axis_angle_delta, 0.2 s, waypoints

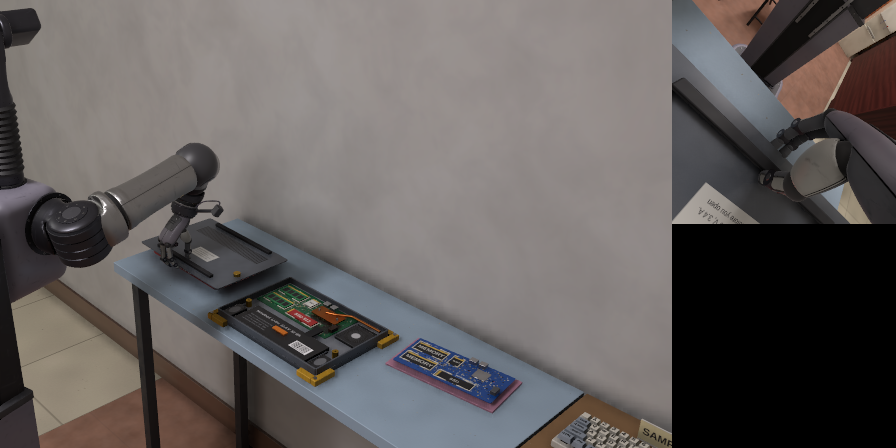R 482 -30 43, 23 -5 -97, -92 30 -24, 23, tips 12 21 105, 21 56 105, 6 57 105, -8 31 49. Base. Camera -872 -1252 991, 78 46 -43, 51 -86 3

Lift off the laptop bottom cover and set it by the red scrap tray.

position: 0.0 0.1 -0.1; rotation: -0.34 -0.94 0.07 0.4; gripper: 0.8; thumb: 0.5 3.6 -1.7; index: -0.3 -1.9 -0.7; middle: -0.2 -1.6 -0.6; ring: 0.0 0.0 0.0
base: 0.0 0.0 0.0
